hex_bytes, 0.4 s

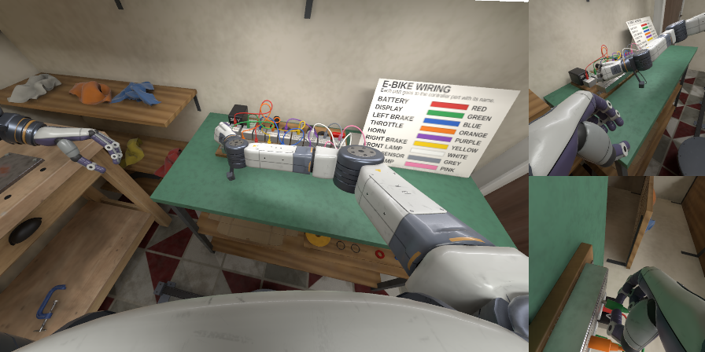R -128 461 574, 26 44 86, -93 -11 34, 0, tips 17 35 105, 19 56 108, 6 45 63, -10 43 56, -22 41 51. L -426 358 321, 46 83 -31, -73 15 -67, 24, tips 15 -28 124, 21 -66 125, 4 -66 125, -12 -67 122, -27 -69 109. Base. Camera 538, 0 79 61, 100 0 0

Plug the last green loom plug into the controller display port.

85D802810800800800FFF800800800800800800800800800800800800800800800800800800800800800C1A800800800800800800800800800800800800800800800800800800
